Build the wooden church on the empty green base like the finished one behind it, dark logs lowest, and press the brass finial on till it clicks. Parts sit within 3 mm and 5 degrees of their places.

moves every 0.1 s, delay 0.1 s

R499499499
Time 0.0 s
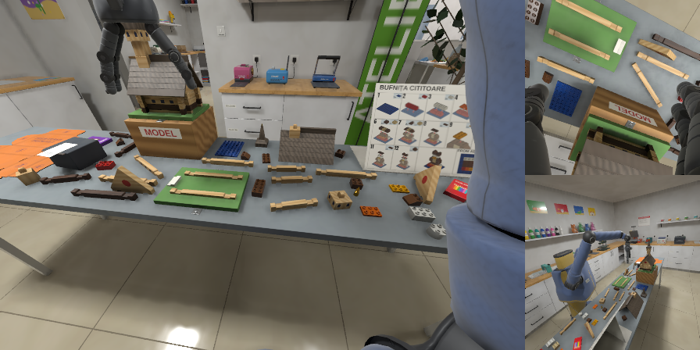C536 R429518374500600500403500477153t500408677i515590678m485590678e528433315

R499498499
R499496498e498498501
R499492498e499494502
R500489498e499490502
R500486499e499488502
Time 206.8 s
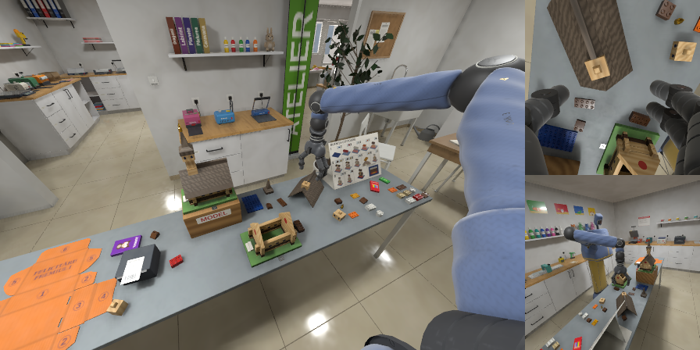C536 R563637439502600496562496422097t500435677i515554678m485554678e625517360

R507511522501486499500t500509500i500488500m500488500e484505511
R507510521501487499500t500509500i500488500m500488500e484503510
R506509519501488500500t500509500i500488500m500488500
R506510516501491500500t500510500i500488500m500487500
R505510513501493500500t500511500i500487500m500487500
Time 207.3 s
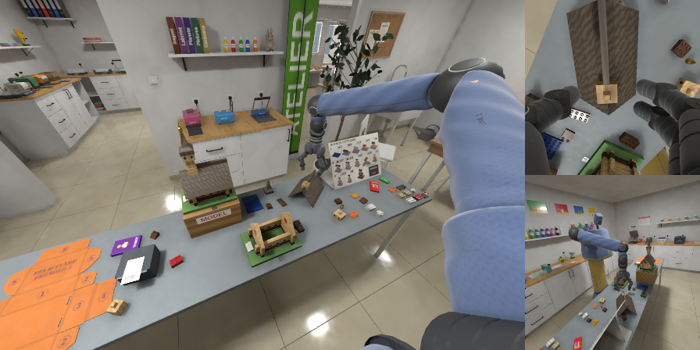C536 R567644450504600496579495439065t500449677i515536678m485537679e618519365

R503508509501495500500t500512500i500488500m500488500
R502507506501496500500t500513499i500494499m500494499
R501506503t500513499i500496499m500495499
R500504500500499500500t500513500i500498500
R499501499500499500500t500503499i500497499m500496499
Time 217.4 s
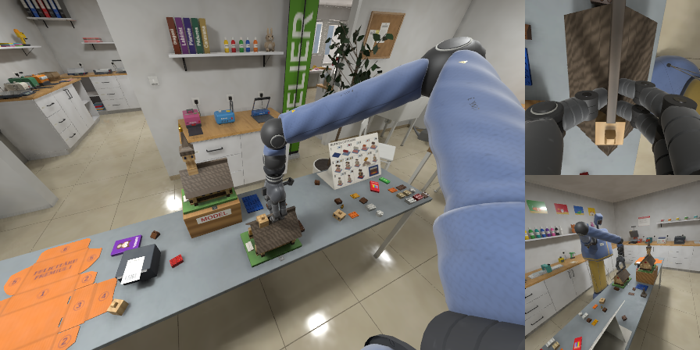C536 R510642372503600494539494408006t500485676i515513677m485513677e604510369

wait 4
R500499499t500522490i500481492m500482492
Rt500509496i500492497m500492497
Rt500499500i500501500m500501500
Rt500498500i500502500m500502500
Rt500497500i500503500m500503500
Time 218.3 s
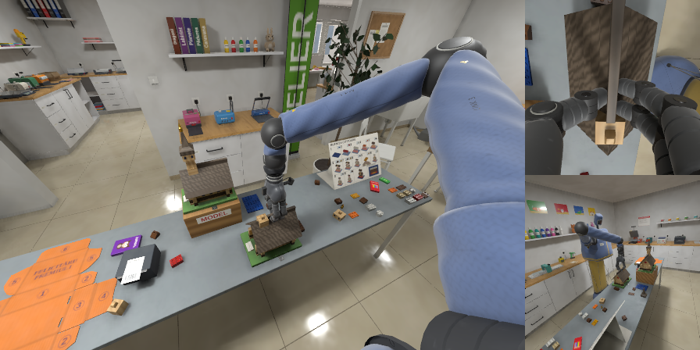C536 R510642372503600494539494408008t500484676i515514678m485514678e605510368

Rt500497500i500503500m500503500
Rt500495500i500506500m500506500
hold
hold
hold
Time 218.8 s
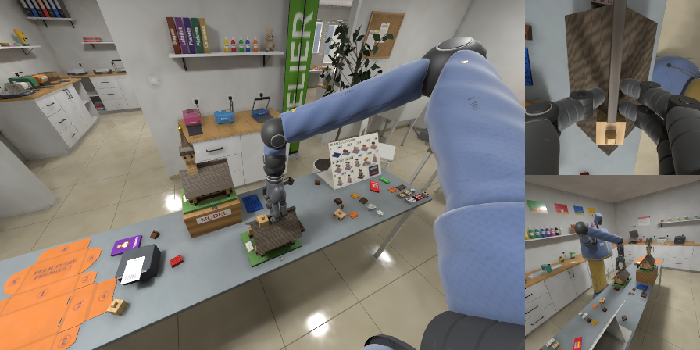C536 R510642372503600494539494408018t500479676i515519678m485519678e605510368

R499498499
R499490498
R499480498t500497500i500503500m500503500
R495475496500498500500t500488500i500512500m500511500
R489476493500496500500t500487500i500513500m500513500
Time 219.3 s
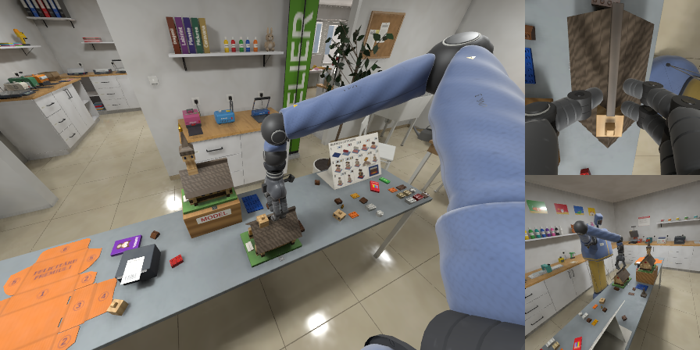C536 R510637371503600494539494408025t500475676i515523678m485523678e605508367

R480482489500494500500e485489502
R471491484500493500500e475492507
R460501478500489501500e463497512
R453509474501485501500e453501516
R448513472501483501500e445505517
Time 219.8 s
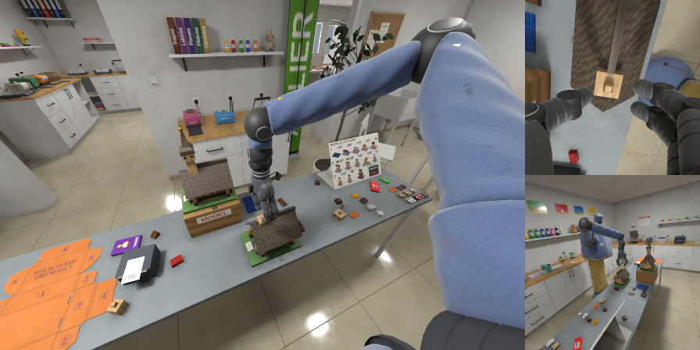C536 R495632364503600495553494415049t500464676i515535678m485535678e594502369

R446516470501481501500e440507516
R446517469501481501500e439510514
R446517470501481501500e437510511
R449517471500483501500e441513508
R452516473500486502500e446514505
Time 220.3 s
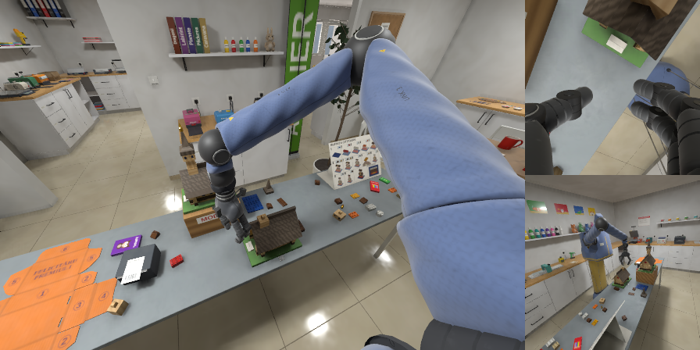C536 R468641349503600498578496438049t500464676i515535678m485535678e560505377

R464516480500491502500
R479515487501494501500
R492510495
hold
R499499499
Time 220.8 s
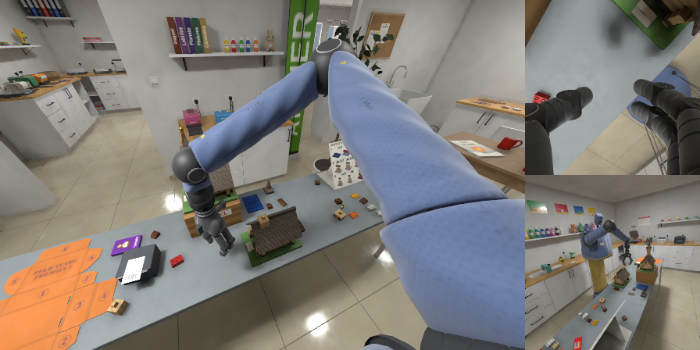C536 R455649342503600499586497448049t500464676i515535678m485535678e540510379

hold
hold
hold
B500503500
B498513500
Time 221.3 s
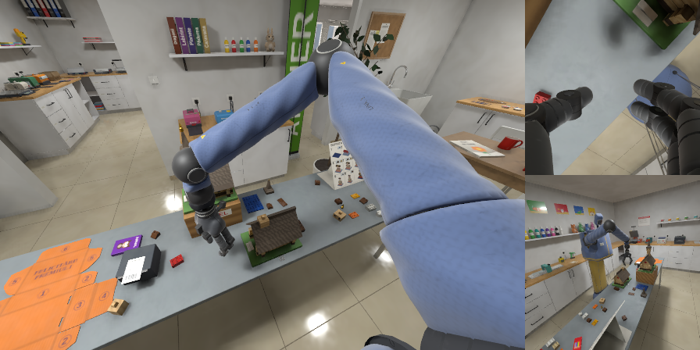C536 R455649342502600499585498448049t500464676i515535678m485535678e540511379

B496529500
B494543500
B493550500
B493550500
B494542500
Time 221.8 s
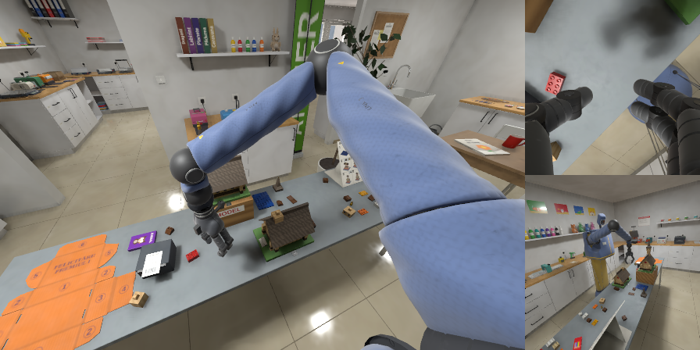C536 R454649341502600499585498448049t500464676i515535678m485535678e538511378

B496529500
B498513501
hold
hold
hold
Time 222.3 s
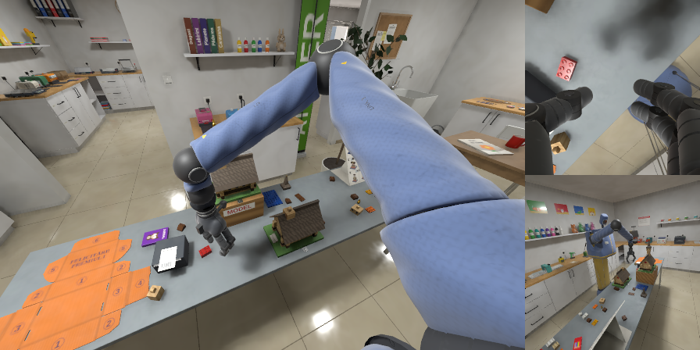C536 R456649342502600499585497448049t500464676i515535678m485535678e542511379

hold
R497499498
hold
hold
R490502493500499500500
